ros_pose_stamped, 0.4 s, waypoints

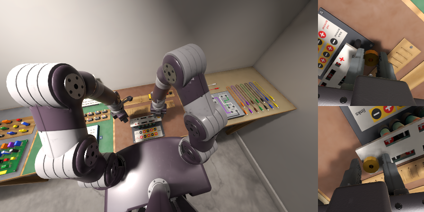R 323 -82 98, -1 0 -100, 26 97 0, 37. L 336 139 127, 0 0 -100, 89 45 0, 24. Base. Camera 9 -15 749, 51 -11 -85, -22 -98 0
right_pose: {position: {x: 0.3234, y: -0.0823, z: 0.0981}, orientation: {x: -0.132, y: -0.991, z: 0.001, w: 0.003}}
right_gripper: {position: 0.0373}
left_pose: {position: {x: 0.3358, y: 0.1388, z: 0.1266}, orientation: {x: -0.525, y: -0.851, z: -0.001, w: 0.001}}
left_gripper: {position: 0.0243}
base: {forward: 0.0000, left: 0.0000, turn_left: 0.000}

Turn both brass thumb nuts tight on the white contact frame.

right_pose: {position: {x: 0.3233, y: -0.0825, z: 0.0979}, orientation: {x: -0.132, y: -0.991, z: 0.001, w: 0.003}}
left_pose: {position: {x: 0.3213, y: 0.1031, z: 0.1199}, orientation: {x: -0.372, y: -0.928, z: 0.002, w: 0.002}}
left_gripper: {position: 0.0154}
base: {forward: -0.0001, left: -0.0002, turn_left: 0.000}
